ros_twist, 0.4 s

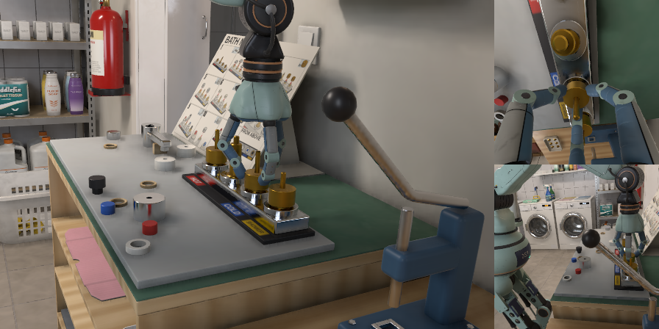R 601 -180 77, 1 0 -100, 82 -58 1, 33, tips 0 -25 144, 21 12 145, -20 13 145. Base. Camera 239 -889 325, 42 86 -28, 91 -42 5

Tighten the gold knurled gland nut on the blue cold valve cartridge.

twist: {linear: {x: -0.001, y: -0.001, z: -0.001}, angular: {x: 0.01, y: 0.00, z: -2.10}}
gripper: {position: 0.018}
thumb: {thumb_x: 0.000, thumb_y: 0.000, thumb_z: 0.000}
index: {index_x: -0.001, index_y: 0.004, index_z: -0.002}
middle: {middle_x: 0.000, middle_y: 0.000, middle_z: 0.000}
cmd_vel: {linear: {x: 0.000, y: 0.000}, angular: {z: 0.000}}
